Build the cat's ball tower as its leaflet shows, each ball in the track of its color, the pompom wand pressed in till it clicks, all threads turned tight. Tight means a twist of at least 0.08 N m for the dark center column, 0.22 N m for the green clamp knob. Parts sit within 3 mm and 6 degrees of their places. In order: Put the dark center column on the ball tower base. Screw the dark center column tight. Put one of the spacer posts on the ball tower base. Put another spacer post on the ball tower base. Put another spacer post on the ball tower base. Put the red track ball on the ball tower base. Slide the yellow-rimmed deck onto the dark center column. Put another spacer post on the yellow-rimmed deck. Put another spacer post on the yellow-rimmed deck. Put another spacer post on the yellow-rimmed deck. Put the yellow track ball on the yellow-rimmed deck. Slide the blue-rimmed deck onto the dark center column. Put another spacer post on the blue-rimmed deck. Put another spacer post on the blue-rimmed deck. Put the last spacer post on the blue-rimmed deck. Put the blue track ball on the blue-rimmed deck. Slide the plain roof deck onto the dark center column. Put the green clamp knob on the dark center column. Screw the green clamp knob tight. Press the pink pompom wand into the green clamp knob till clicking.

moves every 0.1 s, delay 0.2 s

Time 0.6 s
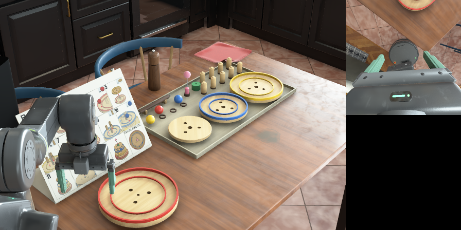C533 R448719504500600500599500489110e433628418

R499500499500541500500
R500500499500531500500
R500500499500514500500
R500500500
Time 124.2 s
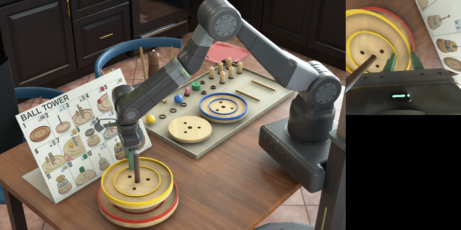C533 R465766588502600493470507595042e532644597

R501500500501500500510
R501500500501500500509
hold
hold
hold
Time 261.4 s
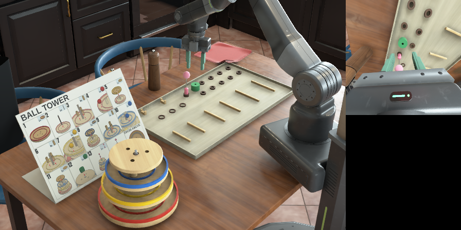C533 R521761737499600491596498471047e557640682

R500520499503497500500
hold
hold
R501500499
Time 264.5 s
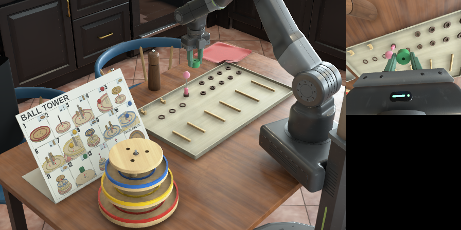C533 R520751732500600500577500564037e559633674

R485491448500463500500
R485492448499464500500
R485493447499464500500
R485494447499464500500
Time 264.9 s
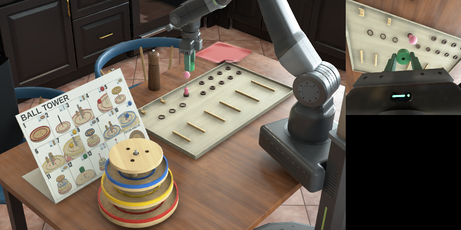C533 R514745711500600501531499595037e560625661

R485493447500464500500
R485493447500464500500
R485493447499464500500
R485492447499465500500
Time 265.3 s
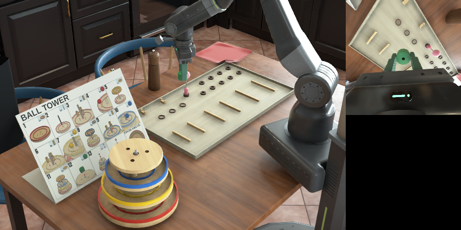C533 R507743689500600501477499597037e559621648

R485492448499465500500
R485493447499464500500
R485493447499464501500
R485493447500464501500
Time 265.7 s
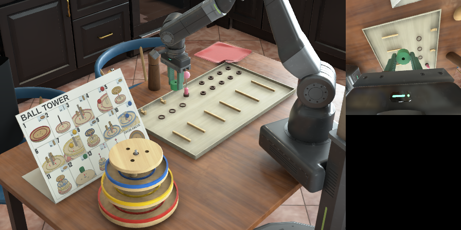C533 R500740666501600500431500572037e560618636

R485493448500464500500
R485493448499464500500
R485493448499464500500
R485493448499464500500
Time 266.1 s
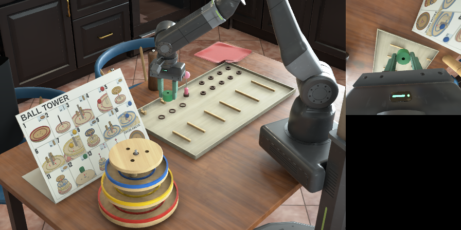C533 R494737643500600501403500525037e560616625

R485493448499464500500
R485494448500465500500
R485493448500465501500
R485493448499464501500
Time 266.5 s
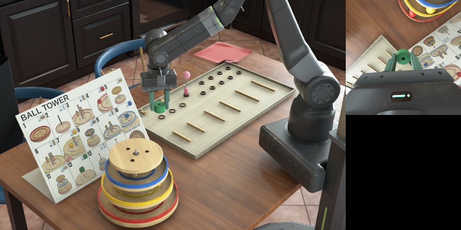C533 R487734620501600500404501472037e559617615

R485493448499464500500
R485494448499464500500
R484493448499464500500
R485493448500464500500
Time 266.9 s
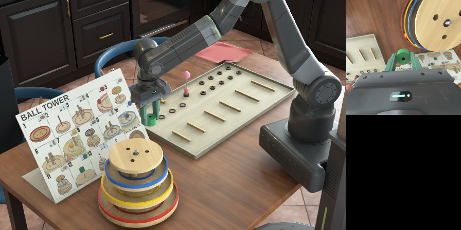C533 R481732597500600501432501427037e557620606

R485493449500465500500
R486495452499467500500
R490501466499476500500
R495507482499487501500
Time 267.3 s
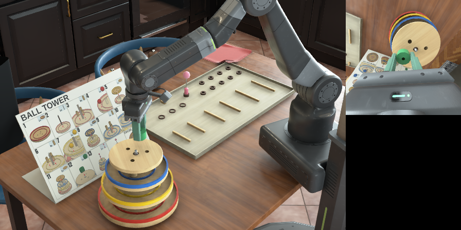C533 R474729575500600501479501402037e554625595

R499506494499495501500
R500502499
R500500501500500500500
hold
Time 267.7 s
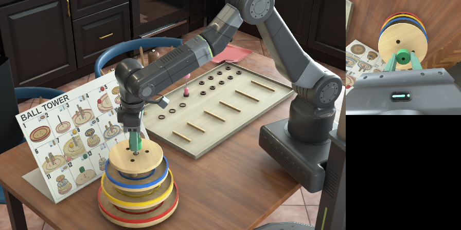C533 R472731567500600500497500400037e551628590

hold
R501503502
R501506503
R501507502
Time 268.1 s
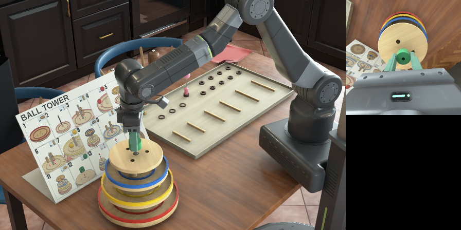C533 R472731567500600500497500400037e551628590

R500507501
R501507501
R500506501
R500503501
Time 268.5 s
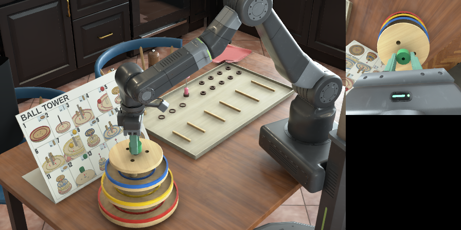C533 R472735567500600500497500400037e550629589

R500501501500500500500
hold
hold
R500501501500522500500
R500501501500544500500
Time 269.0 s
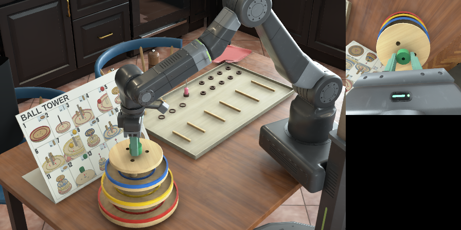C533 R472736567500600500497500400037e549630589

R500501501500552500500
R500501501500553500500
R500501501500554500500
R500501501500554500500
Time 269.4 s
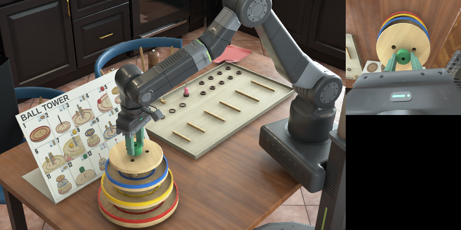C533 R472736567500600500441500419037e549630589

R500501501500554500500
R500501501500553500500
R499501501500553500500
R499501501500554500500
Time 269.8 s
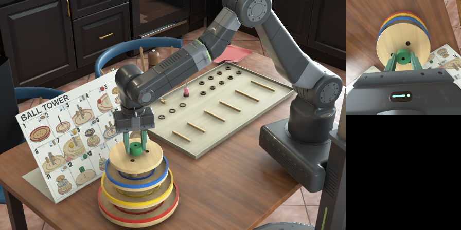C533 R472736568501600500401501485037e549630589

R499501501500554500500
R499501501500554500500
R499501501500554500500
R499501501500554500500
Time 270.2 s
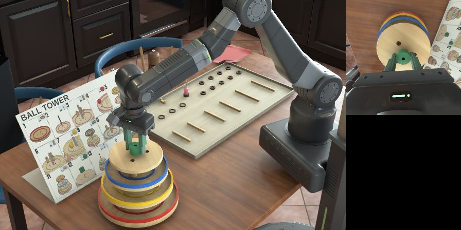C533 R472736568501600500420501559037e549630589

R499501501500554500500
R499501501500553500500
R499501501500553500500
R499501501500554500500
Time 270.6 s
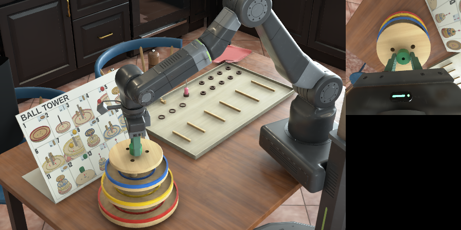C533 R472736567501600500486500599037e549630589

R499501502500554500500
R499501502500554500500
R499501502500554500500
R499501502500554500500
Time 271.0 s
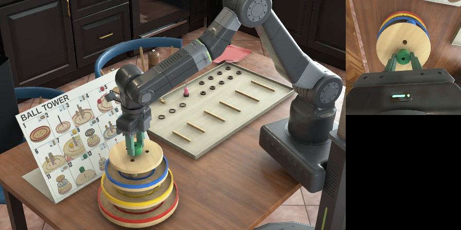C533 R472736567501600500560500580037e549630589

R499501502500554500500
R499501502500553500500
R499501502500553500500
R499501502500554500500
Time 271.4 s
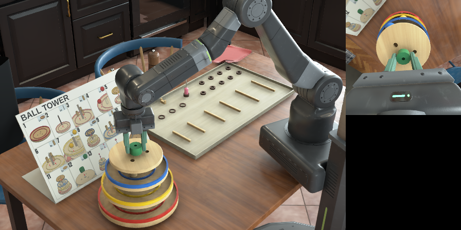C533 R472736567500600500599500514037e549630589

R499501502500554500500
R499501502500550500500
R500501502500532500500
hold
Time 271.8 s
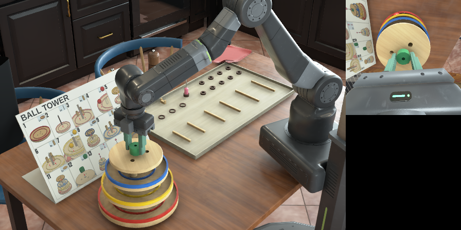C533 R472736567500600500580500440037e549630589

hold
R500501502500501500500
hold
hold
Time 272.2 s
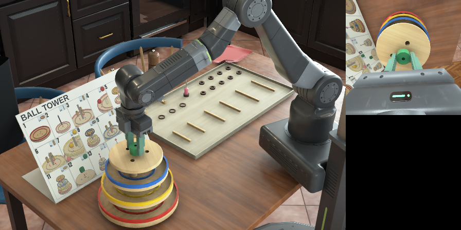C533 R472736567500600500568500426037e549630589

R500501502500500500510
R500501502500500500507
hold
hold
R500500501500496500500
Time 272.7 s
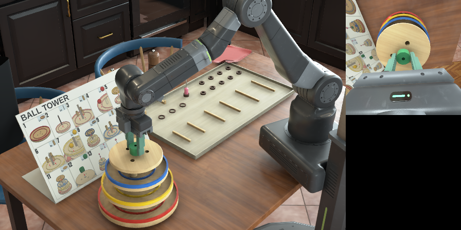C533 R472736568500600500567500426046e549630589

R501499500500477500500
R501499500500457500500
R501499501500447500500
R501499501500445500500
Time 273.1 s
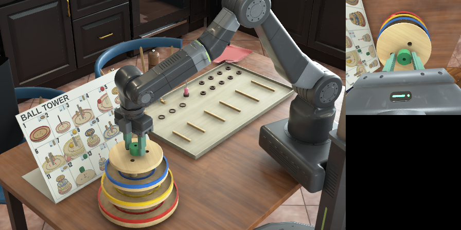C533 R472736568501600500582500443044e549630589

R500499501499445500500
R500499501499445500500
R501500501500445500500
R501500500500445500500
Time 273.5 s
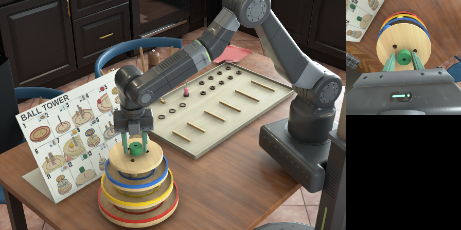C533 R472736568500600500598500521044e549630589

R501499500500445500500
R501499501500445500500
R501499501500444500500
R500500501499444500500
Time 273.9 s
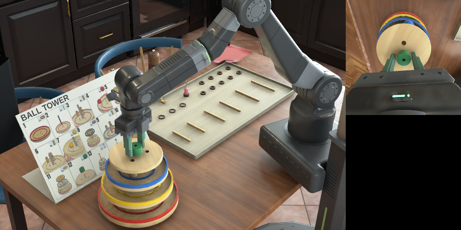C533 R472736568500600500551500586044e549630589

R500500501499445500500
R501499501500445500500
R501499501500445501500
R501499501500445501500
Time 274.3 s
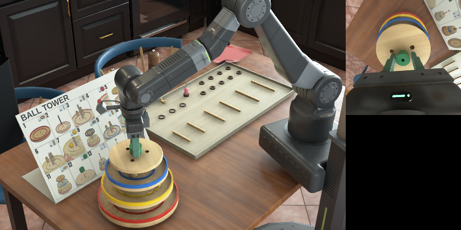C533 R472736568501600499472501596044e549630589

R501499501500445500500
R501500500500445500500
R501500501500445500500
R501499501500444500500
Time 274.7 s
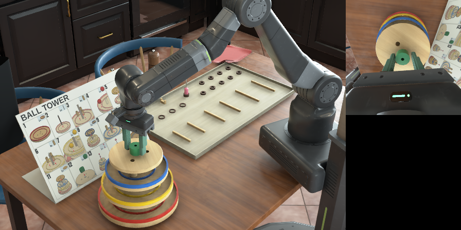C533 R472736568500600500410501545044e549630589

R500499501500444500500
R500500501500445500500
R501500501500445501500
R501499500500445501500
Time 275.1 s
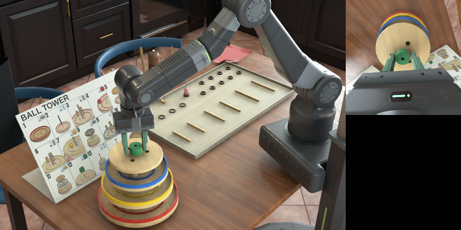C533 R472736568501600500407501464044e549630589

R501499500500445500500
R501499501500445500500
R500499501500445500500
R500499501500449500500
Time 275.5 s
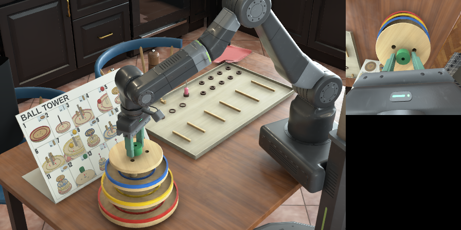C533 R472736567500600500462500407044e549630589

R501500501500467500500
hold
hold
hold
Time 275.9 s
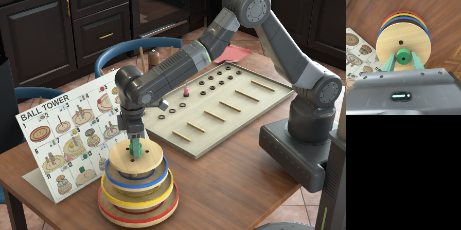C533 R472736568500600500521500402044e549630589

R500499501499500500460
R501499501499500500460
R501499501500500500460
hold
R501500500500500500461
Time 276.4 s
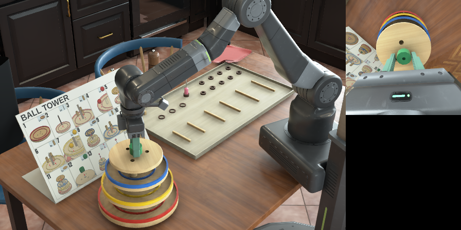C533 R472736568500600500521500402044e549630589

hold
R500500501500512500500
R500500501500534500500
R501500501500550500500
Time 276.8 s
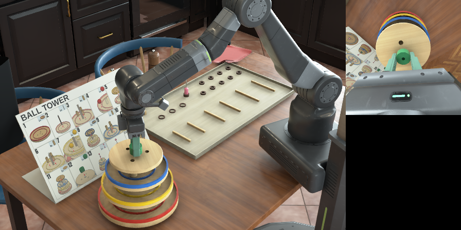C533 R472736567500600500521500402035e549630589

R501500501500555500500
R500500501500555500500
R500500501500555500500
R500500501500556500500
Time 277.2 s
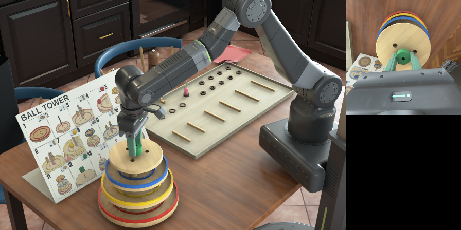C533 R472736568500600500459500409035e549630589

R500500501500556500500
R500500500500555500500
R500500500500555500500
R499500500500555500500
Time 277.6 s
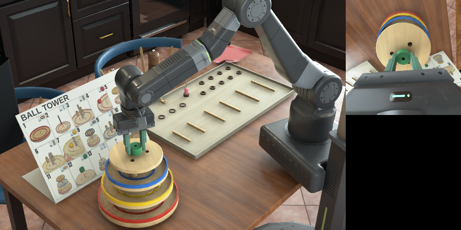C533 R472736568501600500405501468035e549630589

R499500500500556500500
R499500500500556500500
R499500500500555500500
R499500501500555501500
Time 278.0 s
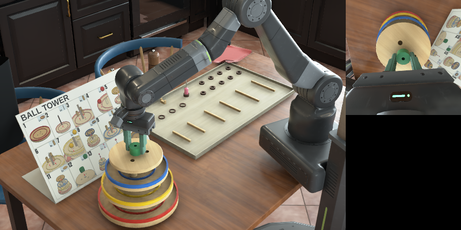C533 R472736568501600500412501548035e549630589

R498500501500555501500
R498500501500555501500
R498500501500556501500
R498500501500556501500
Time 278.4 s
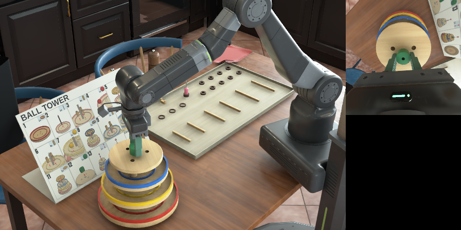C533 R473736567501600500475500597035e549630589

R498500502500555501500
R498500502500555500500
R498500502500556500500
R498500502501556500500
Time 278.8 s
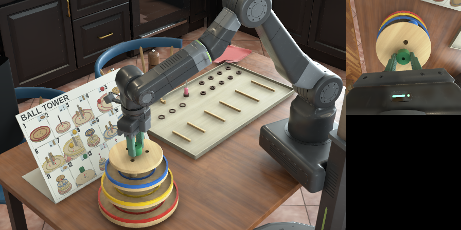C533 R473736567501600500554500584035e549630589

R499500502501555500500
R499500503500555500500
R499500503500555500500
R499500503500555500500
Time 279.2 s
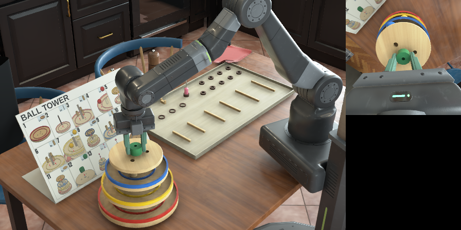C533 R472736567500600500599500517035e549630589

R500500503500555500500
R500500502500543500500
R500500502500522500500
hold
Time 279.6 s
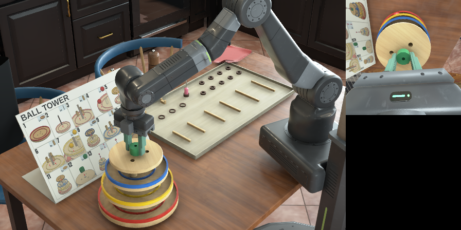C533 R472737567500600500580500440035e549630589

hold
hold
R500500502500499500510
R500500502500499500509
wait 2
